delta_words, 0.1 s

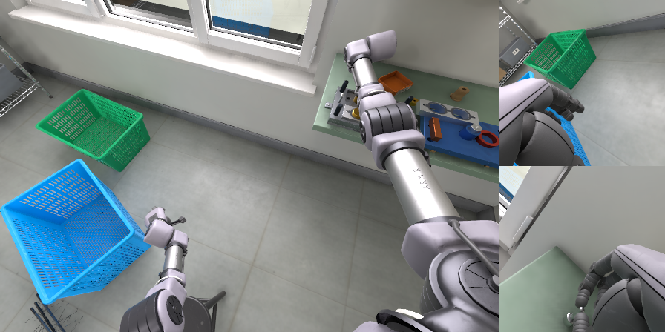R 415 545 752, 12 98 18, 23 -21 95, 0, tips 15 34 108, 22 54 110, 5 43 74, -11 40 66, -27 38 59. L -347 905 242, 0 100 0, 62 0 -78, 96, tips 15 12 123, 26 -105 124, 5 -106 125, -16 -106 122, -40 -102 103. Base. Camera 1384, 0 87 49, 100 0 0

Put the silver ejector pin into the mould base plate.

R down 1 near 1t500504500i500496499m500500499r500500500l500500500 L right 0 B500500500
